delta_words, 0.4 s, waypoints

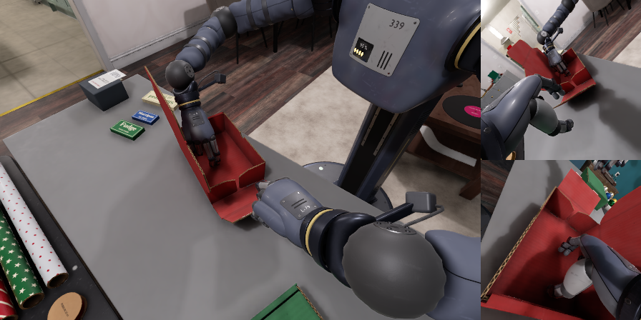R -115 509 476, 0 100 -2, 40 -1 -92, 73, tips 15 3 124, 24 91 125, 6 91 125, -10 40 66, -21 39 59. L 50 381 200, -13 97 21, 50 24 -83, 52, tips 16 -13 124, 24 -80 126, 6 -80 125, -10 -39 65, -22 -40 58. Base. Camera 526, -4 75 66, 100 5 0

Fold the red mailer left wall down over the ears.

R right 1 down 14 away 3 tipaway 1 tipright 1 close 2t499503500i500500500m501500502r500500500l500500500 L right 4 down 31 near 4 tipaway 0 open 6t499503500i500497500m500496500r500499501l501501501 B500500500
